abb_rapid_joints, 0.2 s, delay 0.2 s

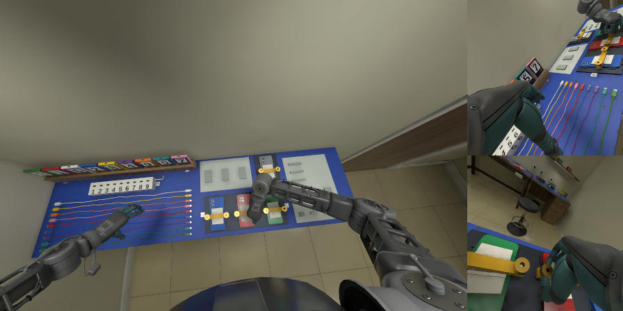R joints 20 38 -70 100 71 -80 -105, 219 -118 26, -1 0 -100, -92 40 1, 10, tips 15 28 107, 18 63 108, 6 44 63, -10 43 56. L joints 40 106 -100 124 -7 2 66, 253 414 155, 0 0 -100, -82 57 0, 96, tips 15 12 123, 21 -106 124, 4 -106 125, -13 -107 122. Torso joints 584. Base. Head -9 69. Camera 216 -9 864, 36 -5 -93, -15 -99 0
T_ROB_R: MoveAbsJ [20.4,37.9,-69.8,99.7,71.3,-80.1,-104.8], vmax, fine, tool0;
T_ROB_R: g_MoveTo 10.5;
T_ROB_R: Set_thumb [14.8,28.5,106.8];
T_ROB_R: Set_index [18.1,63.5,107.8];
T_ROB_R: Set_middle [6.4,44.4,63.1];
T_ROB_R: Set_ring [-10.0,42.7,55.7];
T_ROB_L: MoveAbsJ [40.2,106.3,-99.7,124.5,-7.4,1.8,65.8], vmax, fine, tool0;
T_ROB_L: g_MoveTo 96.0;
T_ROB_L: Set_thumb [15.0,12.0,123.1];
T_ROB_L: Set_index [21.1,-105.7,124.2];
T_ROB_L: Set_middle [4.0,-106.2,125.3];
T_ROB_L: Set_ring [-12.5,-106.9,121.5];
Set_torso [583.7];
Set_base [0.0,0.0,0.0];
Set_head [-8.6,68.7];

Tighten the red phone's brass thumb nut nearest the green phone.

T_ROB_R: MoveAbsJ [18.0,39.7,-67.7,101.1,71.7,-76.0,-100.2], vmax, fine, tool0;
T_ROB_R: g_MoveTo 0.0;
T_ROB_R: Set_thumb [18.8,36.9,102.8];
T_ROB_R: Set_index [19.1,53.2,103.8];
T_ROB_R: Set_middle [6.4,44.5,62.9];
T_ROB_R: Set_ring [-9.9,42.4,55.8];
T_ROB_L: MoveAbsJ [40.4,106.3,-100.0,124.6,-7.4,1.8,65.8], vmax, fine, tool0;
Set_base [0.0,0.1,0.0];
Set_head [-8.8,68.7];
